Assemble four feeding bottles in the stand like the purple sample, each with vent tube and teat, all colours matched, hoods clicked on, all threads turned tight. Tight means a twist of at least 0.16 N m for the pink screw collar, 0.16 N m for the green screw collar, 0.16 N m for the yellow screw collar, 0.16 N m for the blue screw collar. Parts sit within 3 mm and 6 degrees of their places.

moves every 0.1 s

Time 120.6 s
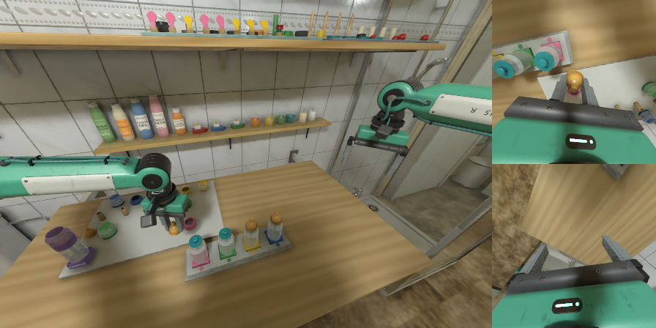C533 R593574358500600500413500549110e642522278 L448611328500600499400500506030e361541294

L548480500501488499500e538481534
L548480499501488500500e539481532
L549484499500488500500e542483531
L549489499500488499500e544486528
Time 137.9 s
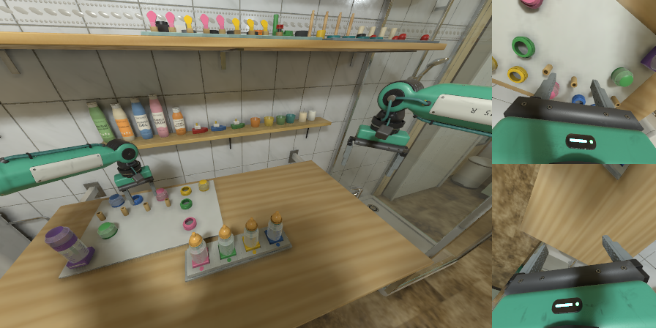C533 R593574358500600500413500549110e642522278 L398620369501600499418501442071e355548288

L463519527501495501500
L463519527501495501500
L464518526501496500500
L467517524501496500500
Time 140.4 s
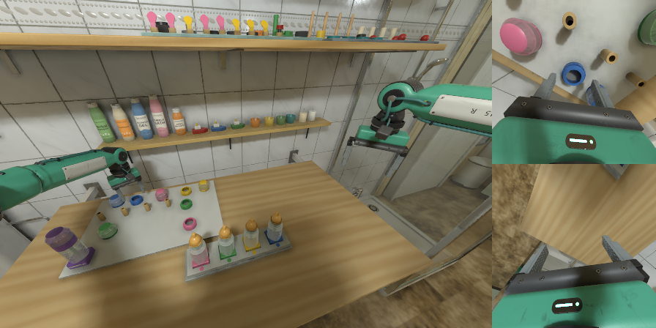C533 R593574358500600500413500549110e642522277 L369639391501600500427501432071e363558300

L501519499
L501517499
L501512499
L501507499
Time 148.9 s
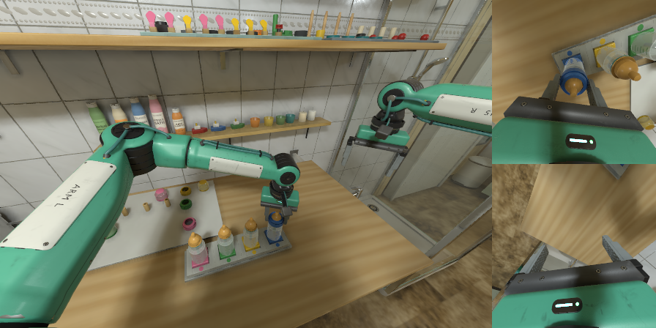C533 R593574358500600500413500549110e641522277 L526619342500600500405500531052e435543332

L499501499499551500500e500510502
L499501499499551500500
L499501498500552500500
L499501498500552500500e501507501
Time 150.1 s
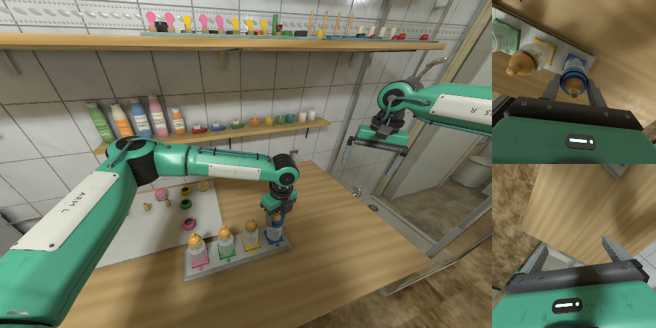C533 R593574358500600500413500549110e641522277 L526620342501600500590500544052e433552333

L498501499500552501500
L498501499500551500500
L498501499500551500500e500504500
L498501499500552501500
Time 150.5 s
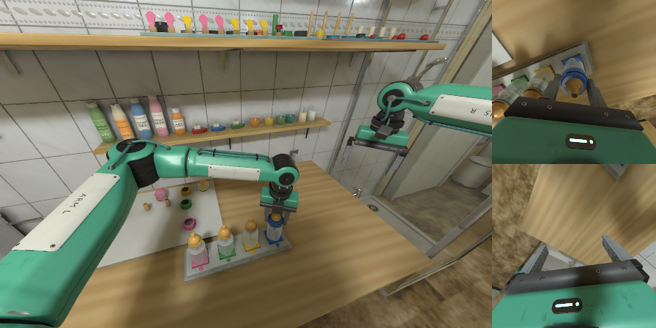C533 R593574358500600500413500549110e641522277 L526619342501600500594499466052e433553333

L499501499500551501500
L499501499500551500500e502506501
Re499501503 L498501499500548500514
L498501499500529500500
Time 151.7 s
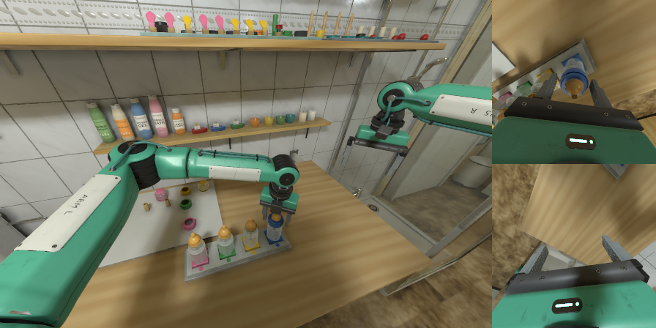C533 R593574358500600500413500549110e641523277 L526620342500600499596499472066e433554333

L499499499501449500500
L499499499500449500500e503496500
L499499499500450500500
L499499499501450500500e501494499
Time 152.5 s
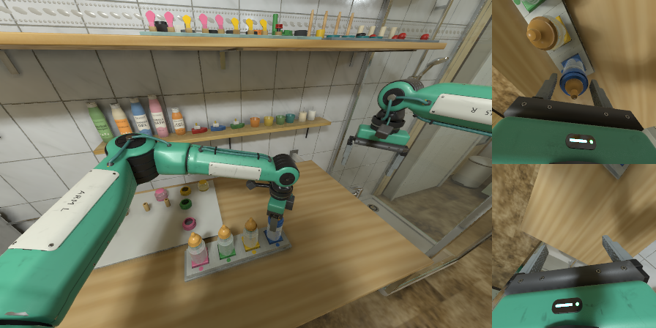C533 R593574358500600500413500549110e641523277 L526620342500600499527500596066e434550333

L499499499500449500500e504496500
L499500499500450500500
L499499499501449500500e503494499
L499499498500449500500
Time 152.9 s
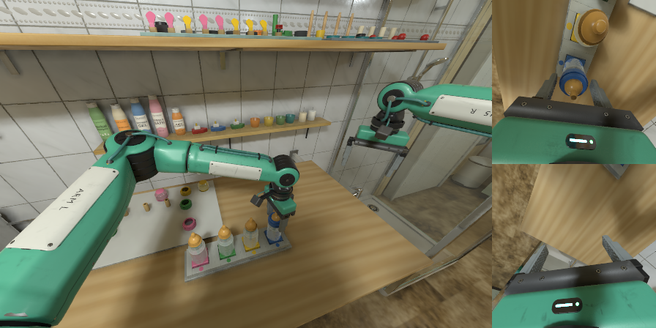C533 R593574358500600500413500549110e641522277 L526620342500600500451500587066e434547333

L499498498500449500500e503494499
L499499499500450500500
L499499499500450500500e503494499
L499499499501449499500
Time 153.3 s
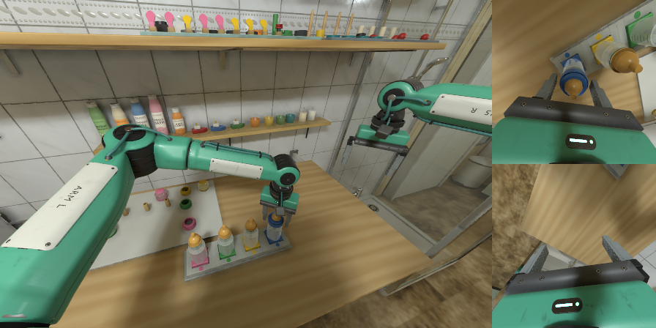C533 R593574358500600500413500549110e641522277 L526620342500600499404500528066e435544332

L499499499501449499500e502493499
L499499499500449500500
L499499499500449500500e504494499
L499499499500450500500
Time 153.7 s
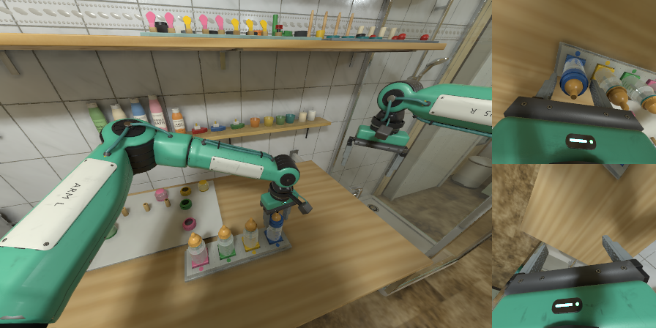C533 R593574358500600500413500549110e641523277 L526620342500600499413500451066e436541331

L499499499500450500500e503492498
L499499499501449499500
L499498499501452499500e504492498
L499499499500471500500
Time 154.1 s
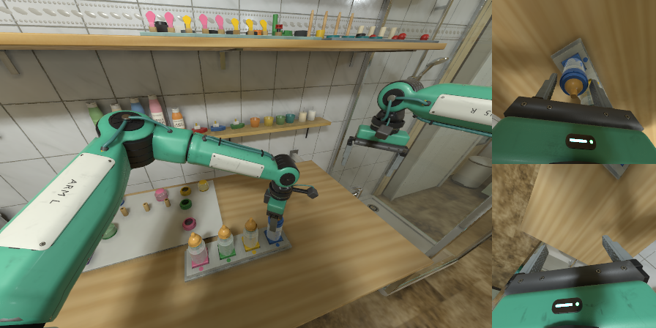C533 R593574358500600500413500549110e641522277 L526620342500600499466500406066e437537330

hold
hold
hold
L499499499500500500475
hold
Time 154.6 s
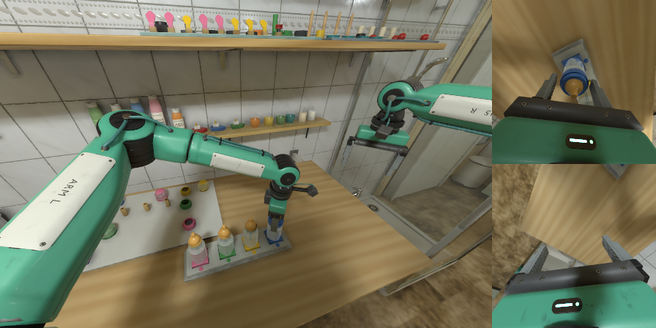C533 R593574358500600500413500549110e641522277 L526620342500600499469499405062e438536330

hold
hold
L499499499500512500500
L499499499500533500500
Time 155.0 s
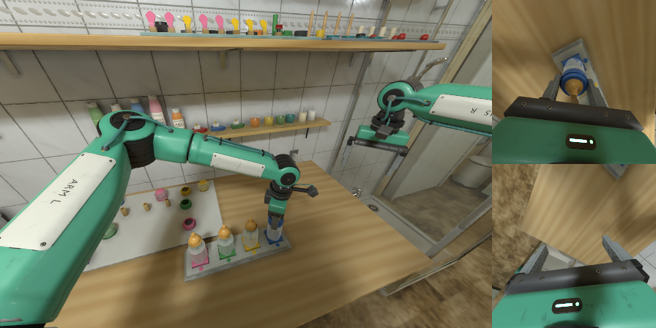C533 R593574358500600500413500549110e641522277 L526620342500600499462499407051e438537330

L499500499500547499500e498509502
L499500498500550499500
L499500498500551500500
L499500499500551500500
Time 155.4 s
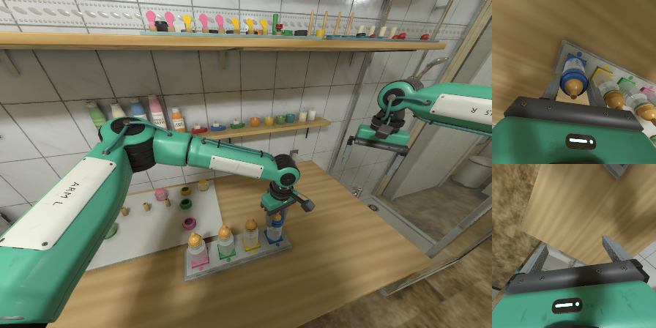C533 R593574358500600500413500549110e641522277 L526620342500600500409500458051e436541331

L499500499499550500500e499509502
L499500499499551500500
L499500499500551500500
L499500499500551500500e500510502
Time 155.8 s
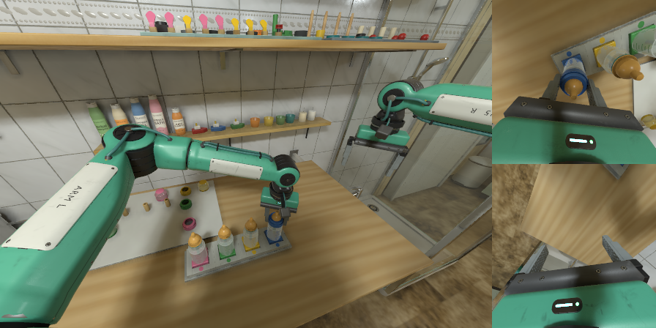C533 R593574358500600500413500549110e641522278 L526620342500600500406500534051e435545332

L499500499500551500500
L499500499500551500500e500507501
L499500499500550500500
L499500499500551500500
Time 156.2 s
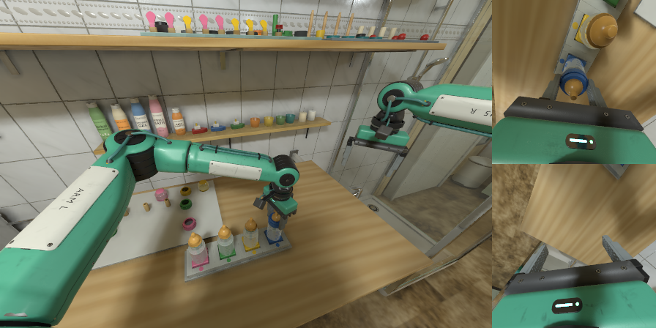C533 R593574358500600500413500549110e641523278 L526621342501600499458501591051e434548333

L499500499500551500500e501507501
L499500499500551500500
L499500499500551500500
L499500499500551500500e503506501
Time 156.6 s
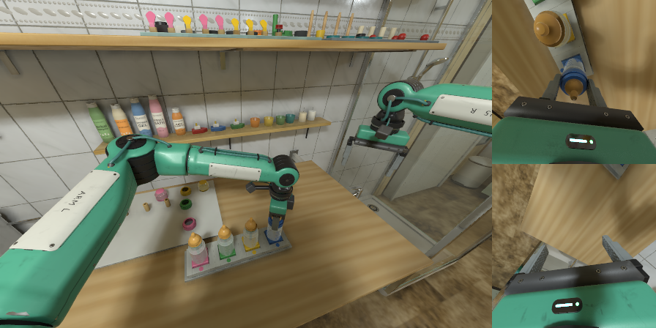C533 R593574358500600500413500549110e641523277 L526621342501600499525501597051e434551333

L499500499500551500500
L499500499500551500500
L499500499500551500500e500503500
L499500499500551500500
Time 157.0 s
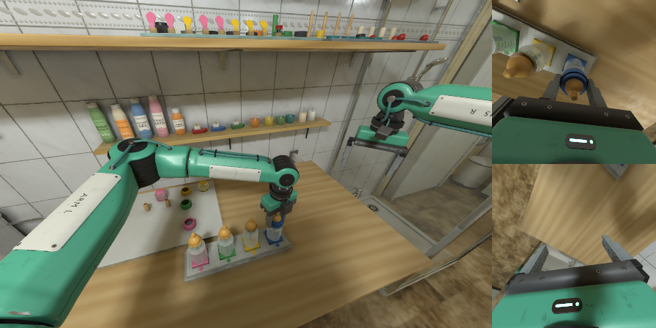C533 R593574358500600500413500549110e641523277 L526621342501600499591500542051e434552333

L499500499500551500500
L499500499500550500500e500504500
L499500499500551500500
L499500499500551500500
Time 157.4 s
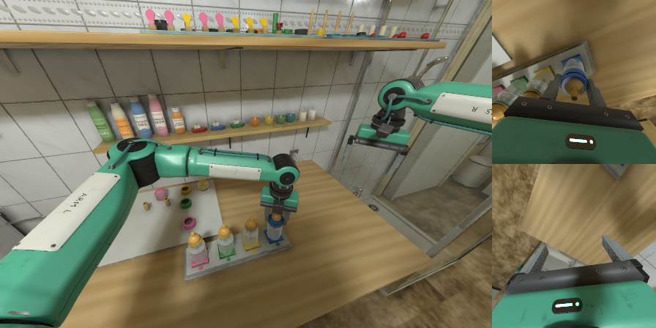C533 R593573358500600500413500549110e641522277 L526620342500600499594499465051e434553333

L499500499500551500500e502505501
L499500499500551500500
L499500498500539500515
L499500499500518500500
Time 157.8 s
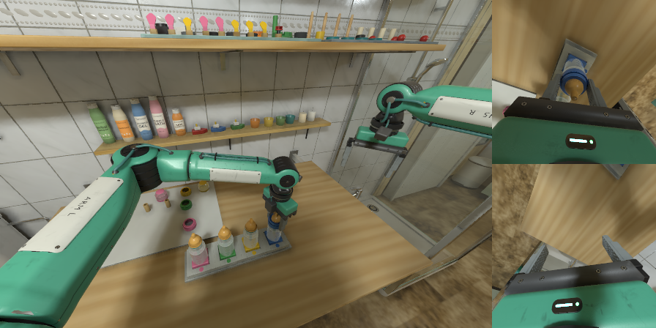C533 R593575358500600500413500549110e641523278 L526622342500600499548499413060e434557333

hold
hold
L499498498501488499500e502498500
L499498498501469499500
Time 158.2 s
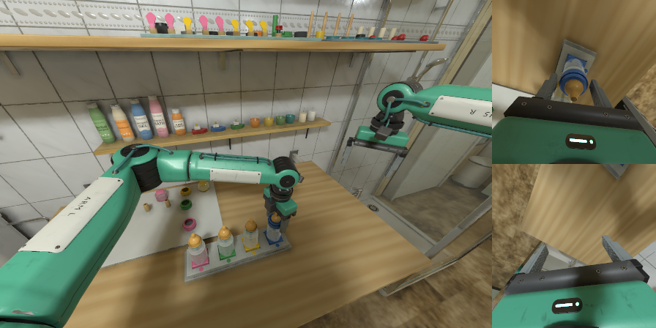C534 R593575358500600500413500549110e641523277 L526622342500600499547499412066e433556333

L499499499500457500500e502498500
L499499500500452500500
L499499499500452500500e503497500
L498500499500452500500
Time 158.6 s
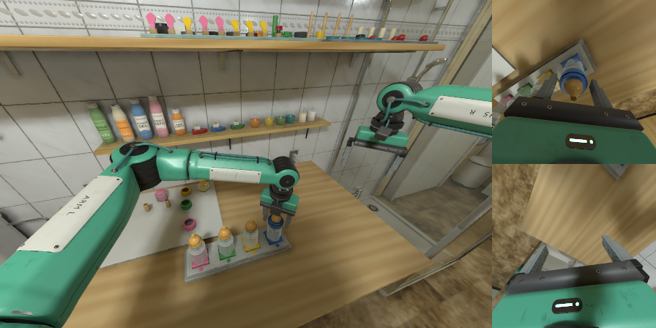C533 R593575358500600500413500549110e641523277 L526622342500600499595499468066e434555333

L499499499501452500500e502498500
L499499499501452500500
L499499498500452500500e501495499
L499499499500452500500
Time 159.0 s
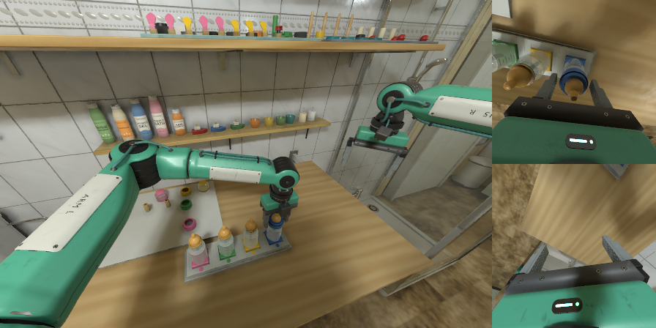C533 R593574358500600500413500549110e641523277 L526621342500600499591500541066e434553333

L499498499500452500500
L499498499500452500500e501496500
L498500499500464500500
L499499499501483500500
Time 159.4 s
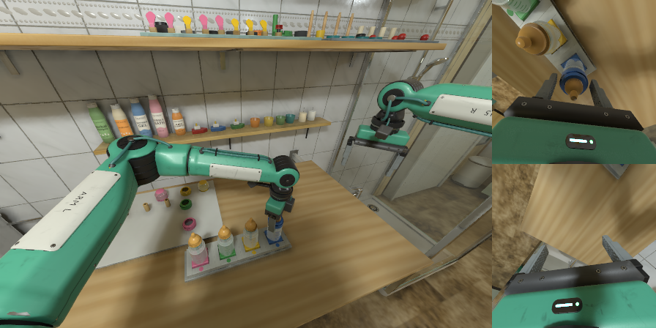C533 R593574358500600500413500549110e641523277 L526621342500600499546501589066e434551333

hold
hold
L499499499500501500475
hold
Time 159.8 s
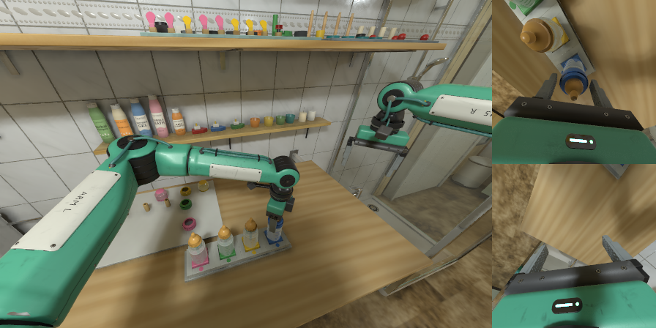C533 R593575358500600500413500549110e641523277 L526621342500600500543500590062e434551333

hold
hold
L499499499500510499500
L499499499500527500500
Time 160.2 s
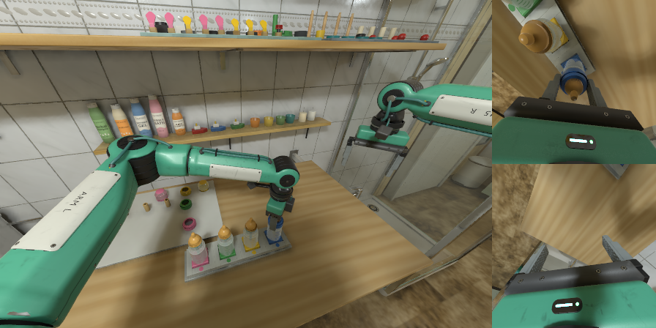C533 R593574358500600500413500549110e641523277 L526621342500600500549500587052e434551333

L499500499500539500500e501503500
L499500499499542500500
L499500498499542500500
L499500498500543500500
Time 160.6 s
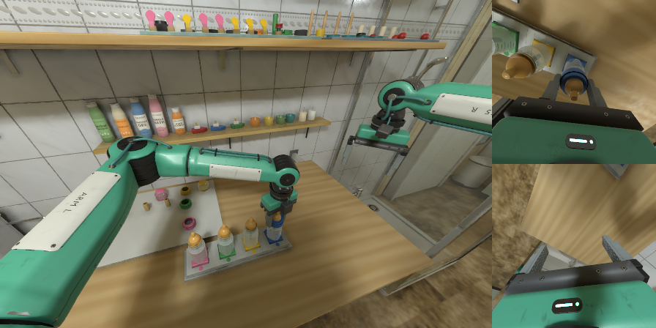C533 R593574358500600500413500549110e641522277 L526621342500600499590500543052e434552333

L499500498500543500500e500503500
L499500499499542500500
L499500499499542500500
L499500499499540500500e502505501
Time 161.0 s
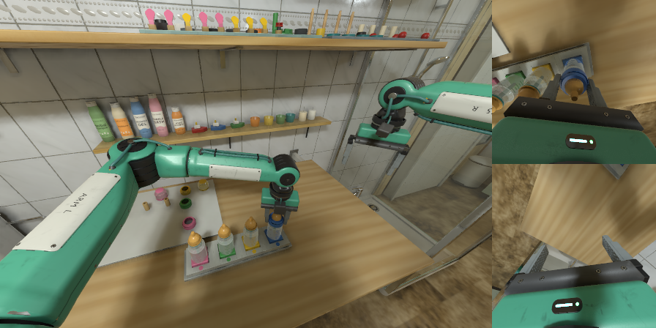C533 R593573358500600500413500549110e641522277 L526620342500600500599500486052e433553333

L499500499499536500500
L499500499500532500500
L499500498500528500500
L499499499500523500500
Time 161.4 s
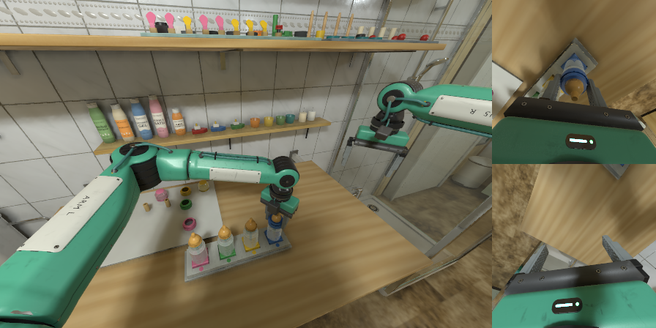C533 R593575358500600500413500549110e641523278 L526622342500600499577499436052e433556333

L499499499500517500500
hold
hold
hold
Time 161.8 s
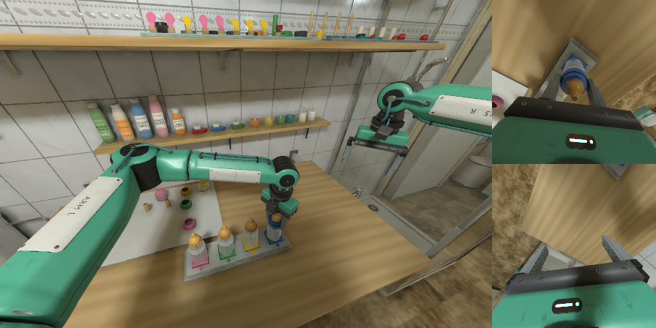C533 R593575358500600500413500549110e641523277 L526622342500600499569499427052e433556333

L499499499500504500516
hold
hold
hold
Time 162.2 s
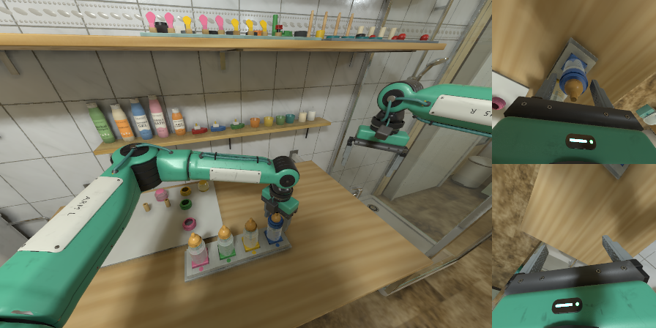C533 R593575358500600500413500549110e641523277 L526622342500600499567499425068e433556333

L499494499e502496500
L499486499e499489499
L498476498
L498466499500497500500
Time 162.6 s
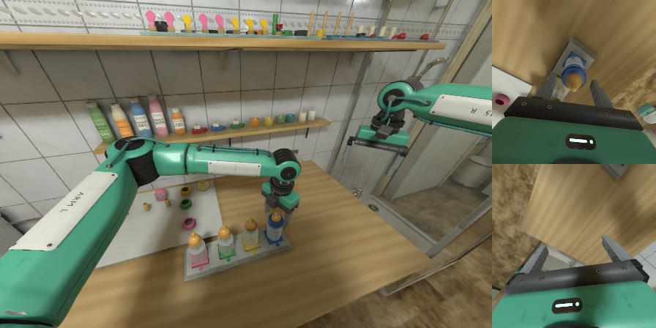C534 R593574358500600500413500549110e641523277 L526613341500600499567499425068e433552333

L491461501500492500500
L477463505500487500500
L463472508500484500503e466484494
L454487510500484500500e459492493
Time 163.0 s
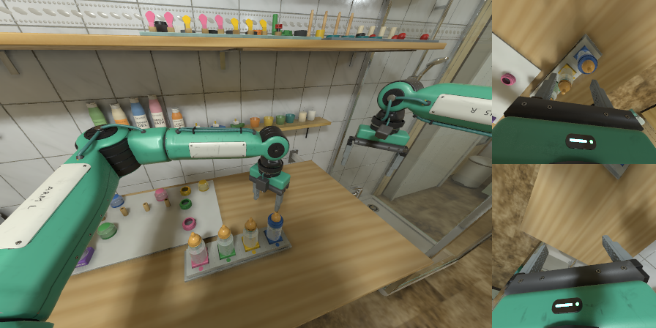C533 R593574358500600500413500549110e641522278 L517600344500600499579499438068e424544331

L449499511500484500500e457500492
L449506512500483500500e455504490
L450508512500483500500
L450509512500483500500
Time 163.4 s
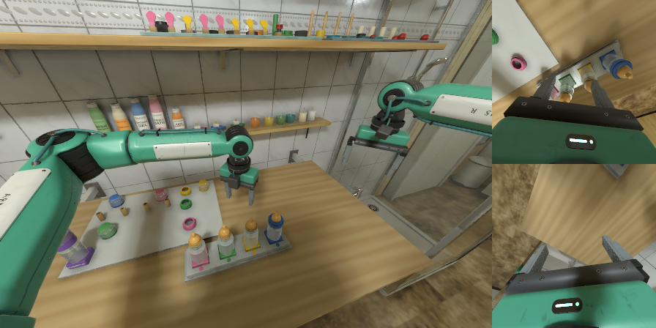C533 R593574358500600500413500549110e642523277 L492603350501600499593499463071e404545326

L449509512500483500500
L449509512500483501500e464505484
L449509511500484501500e465503482
L449509511500484500500e466507481
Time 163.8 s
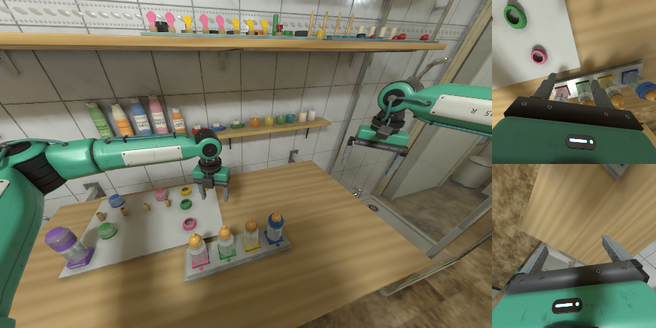C533 R593574358500600500413500549110e642523277 L470607356501600500599499488071e387548319

L450509511500483500500e469508481
L450509512500483500500e472508481
L450509512500483501500e473507480
L450509511500483501500e477505481
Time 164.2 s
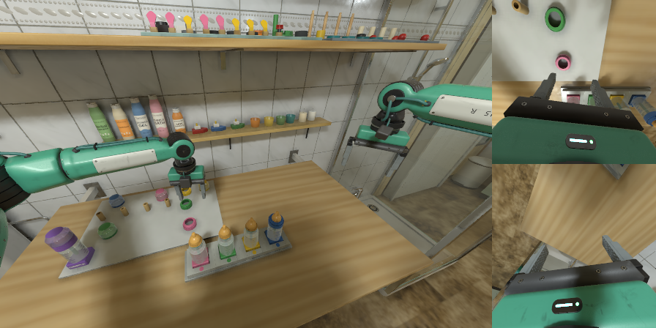C533 R593574358500600500413500549110e642523277 L448612362501600499599499515071e373551309

L450508511500484500500
L450508512500484500500
L450509511500483500500
L450509511501483501500e485504484
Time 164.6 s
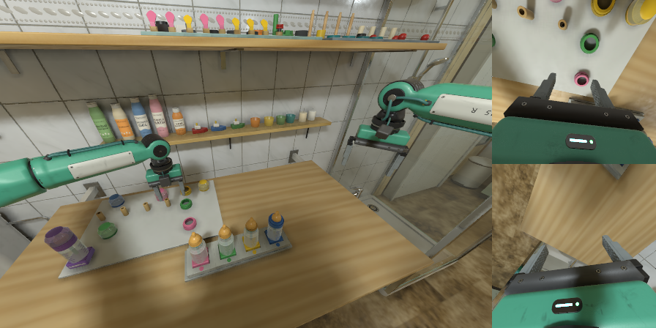C533 R593574358500600500413500549110e642523277 L426616368501600499592499540071e363554300

L450509512501483501500e487502485
L451508512500483500500
L451509511500484500500
L451509511500484501500
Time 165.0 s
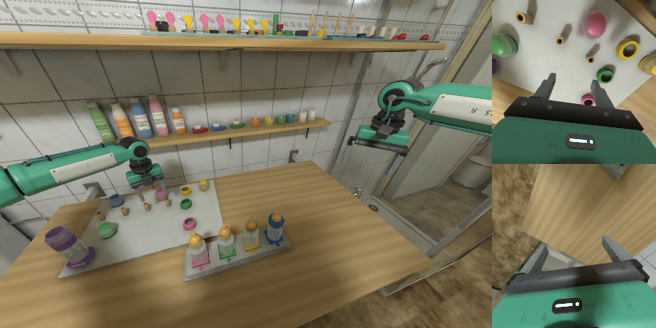C533 R593574358500600500413500549110e642523277 L404620373501600500578499562071e357556293

L450509511500483501500
L450509511501483500500e496503495
L450509511501483500500e498502498
L452508512500484501500e501504501
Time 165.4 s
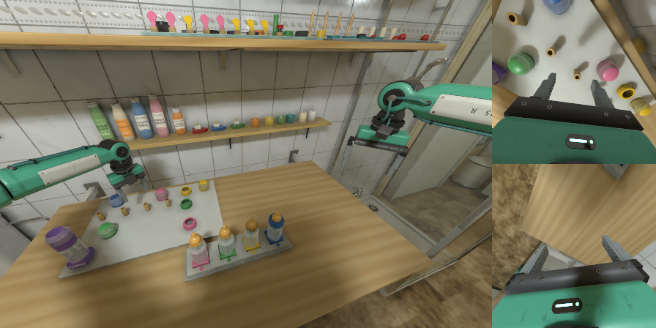C533 R593574358500600500413500549110e642523278 L381625379501600500559499580071e355558290

L452508512500484501500e503505504
L452508512501483501500e504504506
L454508510501484501500
L458507509500486500500
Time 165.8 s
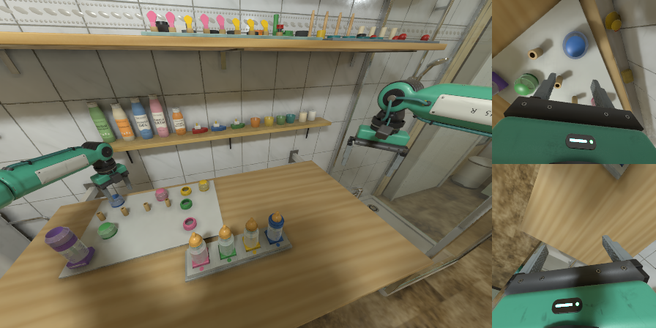C533 R593574358500600500413500549110e642523277 L360629384501600500538500593071e356560291

L465506508500488500500
L473504506501490501500
L482502504501493501500
L488501502500496501500
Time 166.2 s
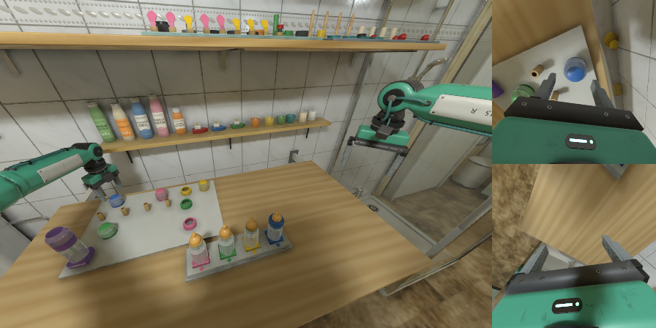C533 R593574358500600500413500549110e642523277 L349631387501600500525499597071e358562294

L494500501
hold
hold
hold
hold
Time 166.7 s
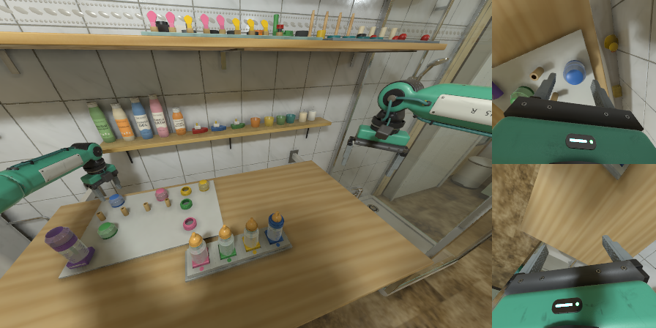C533 R593574358500600500413500549110e642523277 L348631388501600500524500597071e359563296

hold
hold
L502498499
hold
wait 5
